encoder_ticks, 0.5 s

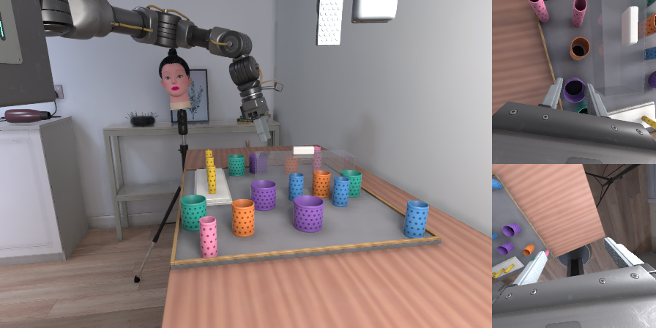R joints 124 11 -118 82 -74 36 158, 573 -136 1135, 0 0 -100, 0 -100 0, 110. L joints 95 74 -108 91 -59 0 94, 517 562 919, 31 -6 -95, -22 -97 -1, 43. Torso joints 754. Camera 517 -375 1094, -6 96 -27, 100 6 -1
3459,2170,706,2982,1202,2456,3846,110,3131,2888,821,3079,1377,2045,3116,43,754

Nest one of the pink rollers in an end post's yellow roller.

3461,2169,705,2979,1200,2459,3842,110,3087,2678,800,2678,1432,2137,3180,43,752
